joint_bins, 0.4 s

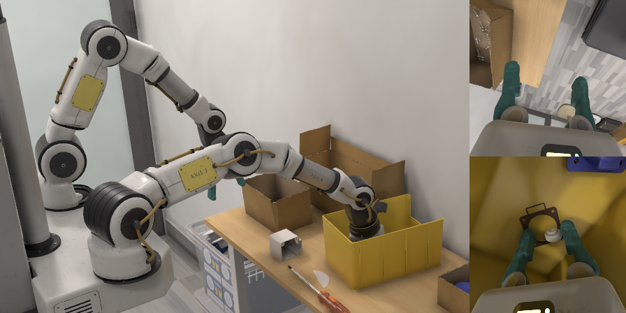R joints -11 77 -24 52 31 43 126, 645 -186 25, 22 -1 -98, 62 -77 15, 35. L joints -11 22 -3 119 1 31 99, 443 130 158, 13 0 -99, -99 -3 -13, 72. Torso joints 637. Camera -306 -1355 939, 43 82 -39, 86 -49 -8

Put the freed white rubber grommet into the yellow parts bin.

121 97 127 160 127 123 122 123 128 128 128 128 128 128 128 255 128
